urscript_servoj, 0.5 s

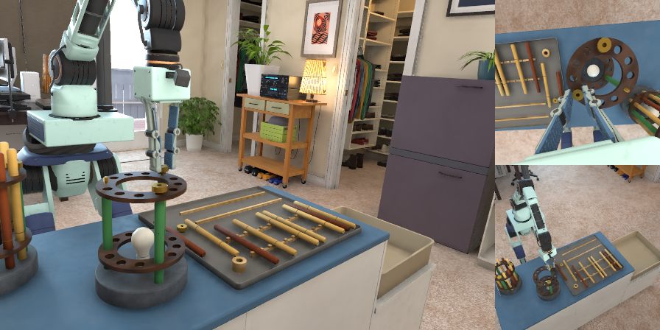R joints -8 38 -13 82 10 60 162, 600 -8 945, 1 1 -100, 18 -98 -1, 24. Torso joints 327. Base. Camera 1233 -363 1131, -71 66 -25, 67 74 7
servoj([-0.1365, 0.6617, -0.2352, 1.4346, 0.1781, 1.0525, 2.8224])
rq_move(210)
set_torso([0.327])
set_base([0.000, 0.000, 0.0000])

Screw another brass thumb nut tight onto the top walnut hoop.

servoj([-0.1273, 0.6624, -0.2219, 1.4263, 0.1613, 1.0634, 2.7592])
rq_move(182)
